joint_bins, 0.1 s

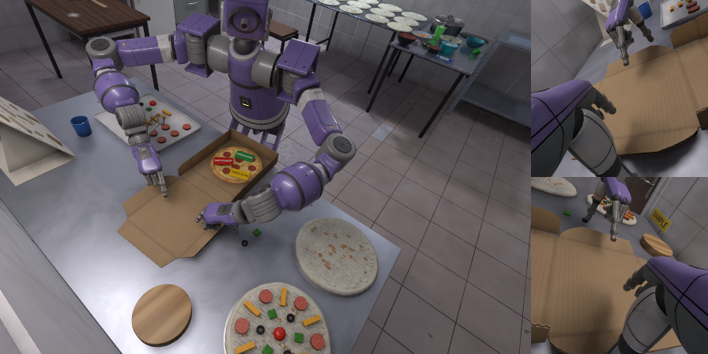R joints 111 55 -98 114 75 -36 17, 492 -88 46, -2 16 -99, 67 73 10, 72, tips 15 -13 123, 15 106 123, 6 43 74, -10 41 66. L joints 96 47 -72 78 114 -64 -58, 557 153 47, -3 -14 -99, -21 97 -13, 72, tips 16 13 123, 15 -105 124, 6 -43 74, -10 -40 66. Torso joints 406. Base. Camera 959 380 759, -67 -18 -72, -38 92 12

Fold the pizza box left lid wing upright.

123 124 133 132 106 118 169 192 128 128 128 128 128 128 128 128 128 128 128 128 127 130 127 131 126 137 141 190 128 128 128 128 128 128 128 128 128 128 128 128 128 128 128 128
